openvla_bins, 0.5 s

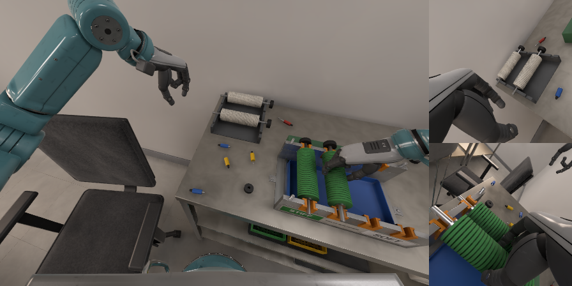R 334 85 447, 0 62 78, -95 -24 19, 27, tips 16 18 124, 16 75 125, 6 45 63. L -101 -129 452, 0 62 78, -60 63 -50, 19, tips 15 -23 124, 15 -70 126, 6 -43 75. Base. Head 0 52. Camera 1358, 0 -62 -78

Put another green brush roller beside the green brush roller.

127 134 135 128 128 128 32 128 128 128 128 128 128 128 128 128 128 128 128 128 128 128 51 128 128 128 128 128 128 128 128 128 128 128 128 128 128
